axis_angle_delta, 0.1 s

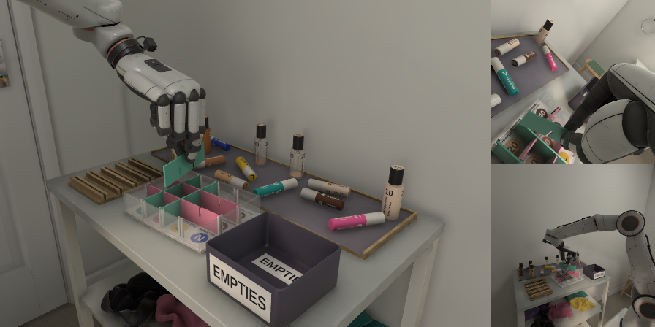R 577 84 931, 1 -14 -99, 22 -97 14, 0, tips 22 58 175, 24 75 178, 9 64 89, -14 61 79, -31 60 72. Base. Camera 115 -455 1200, 71 60 -38, 65 -76 1

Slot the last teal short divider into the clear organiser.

position: 0.1 -3.0 0.1; rotation: -0.08 0.11 -0.99 8.6; thumb: 0.4 3.5 -1.8; index: 0.6 -3.5 -1.9; middle: 0.0 0.0 0.0; ring: 0.0 0.0 0.0; little: 0.1 0.0 0.0
base: 0.0 0.0 0.0
